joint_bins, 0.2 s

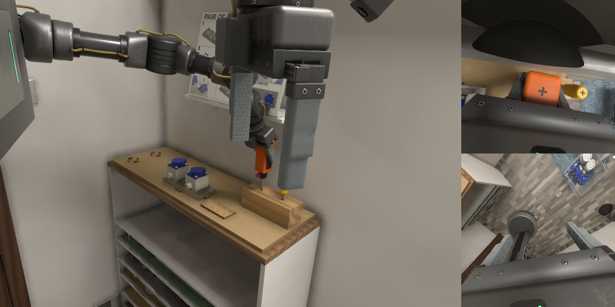R joints -27 136 36 114 -72 36 145, 442 -396 467, 0 0 -100, 0 -100 0, 110. L joints 85 12 -98 54 -66 -27 153, 749 210 204, 48 21 -85, 40 -92 0, 42. Torso joints 913. Base. Camera 316 -661 570, 32 88 -35, 95 -32 5

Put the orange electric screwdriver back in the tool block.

128 128 128 129 128 128 128 255 124 126 127 123 132 127 126 74 128 128 128 128
